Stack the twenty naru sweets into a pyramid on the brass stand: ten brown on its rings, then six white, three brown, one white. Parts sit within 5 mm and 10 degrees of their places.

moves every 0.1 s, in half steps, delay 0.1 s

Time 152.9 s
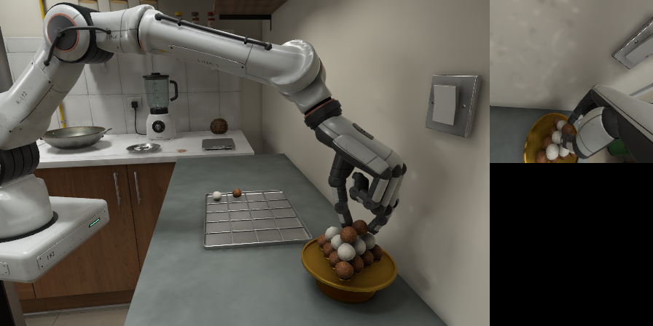C515 R552564379495600497589503455011t522543677i522589678m510563592r486560582l469559574e423479413

Rt500499500
Rt500498500i500502500
Rt500498500i500503500r500501500
Rt500496500i500504500
Rt500498500m500500503r500499503l501498503
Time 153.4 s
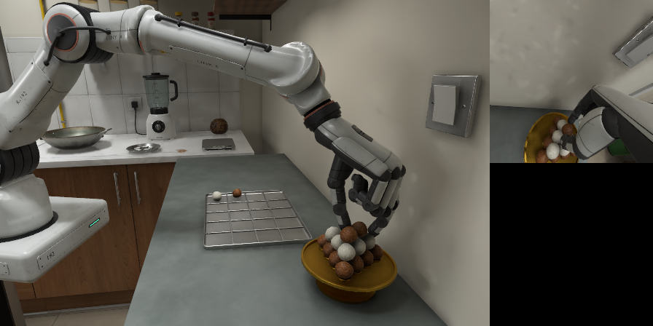C515 R552564379495600497589503455016t521540677i522592678m510563592r486559582l469559574e423479413

R498490500t500498500i499503500m499501506r500500505l501497504
R498476500t500498500i499503500m499499505r500499505l501496505
R491464511500498500500i500502500m500500503l500499506
R477460535500496500500m500500503r500500503l500501504
R460468562500492500500m500500503r500500503l501501504
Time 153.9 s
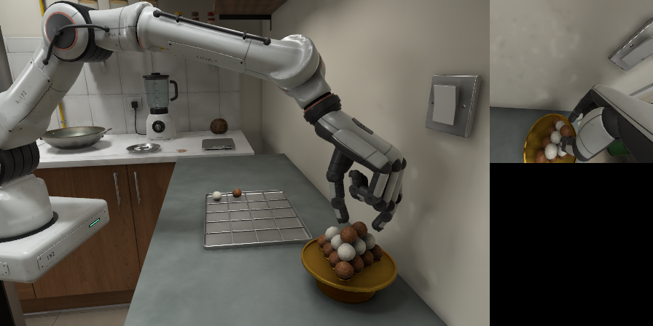C515 R551559381495600497590503456022t521537677i521597678m509562598r486558588l469555581e420476414

R448484582500490500500m500500503r500500503
R445502590502488500500m500500503r500500503
R444512592502486500500m500500503l500500501
R444514592502486500500m500500503r500499502
R442516593504488501500m500500503
